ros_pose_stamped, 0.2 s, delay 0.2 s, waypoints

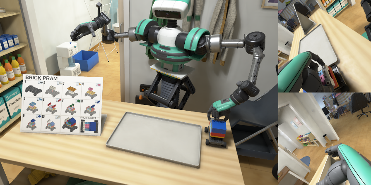R 568 -210 436, 65 68 -34, 71 -70 -3, 96, tips 15 -12 123, 21 106 124, 4 106 125, -13 107 122, -28 104 102. L 305 506 97, 0 1 -100, -52 86 1, 39, tips 15 -10 124, 15 -82 125, 6 -45 63, -10 -43 56, -22 -42 51. Camera 1230 801 732, -65 -58 -48, -67 74 2
right_pose: {position: {x: 0.5683, y: -0.2099, z: 0.4359}, orientation: {x: -0.759, y: -0.308, z: -0.523, w: 0.235}}
right_gripper: {position: 0.0960}
right_thumb: {thumb_x: 0.0150, thumb_y: -0.0120, thumb_z: 0.1231}
right_index: {index_x: 0.0211, index_y: 0.1056, index_z: 0.1242}
right_middle: {middle_x: 0.0040, middle_y: 0.1063, middle_z: 0.1253}
right_ring: {ring_x: -0.0125, ring_y: 0.1067, ring_z: 0.1216}
right_little: {little_x: -0.0281, little_y: 0.1044, little_z: 0.1022}
left_pose: {position: {x: 0.3048, y: 0.5061, z: 0.0974}, orientation: {x: -0.268, y: 0.963, z: 0.003, w: 0.001}}
left_gripper: {position: 0.0389}
left_thumb: {thumb_x: 0.0146, thumb_y: -0.0098, thumb_z: 0.1240}
left_index: {index_x: 0.0152, index_y: -0.0825, index_z: 0.1251}
left_middle: {middle_x: 0.0063, middle_y: -0.0450, middle_z: 0.0627}
left_ring: {ring_x: -0.0100, ring_y: -0.0429, ring_z: 0.0559}
left_little: {little_x: -0.0218, little_y: -0.0416, little_z: 0.0510}

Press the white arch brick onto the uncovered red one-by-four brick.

right_pose: {position: {x: 0.5690, y: -0.2090, z: 0.4363}, orientation: {x: -0.762, y: -0.302, z: -0.525, w: 0.230}}
left_pose: {position: {x: 0.3036, y: 0.5075, z: 0.0952}, orientation: {x: -0.274, y: 0.962, z: 0.003, w: -0.001}}
left_gripper: {position: 0.0393}
left_thumb: {thumb_x: 0.0146, thumb_y: -0.0088, thumb_z: 0.1240}
left_index: {index_x: 0.0152, index_y: -0.0832, index_z: 0.1251}
left_middle: {middle_x: 0.0063, middle_y: -0.0447, middle_z: 0.0628}
left_ring: {ring_x: -0.0101, ring_y: -0.0432, ring_z: 0.0557}
left_little: {little_x: -0.0212, little_y: -0.0408, little_z: 0.0513}
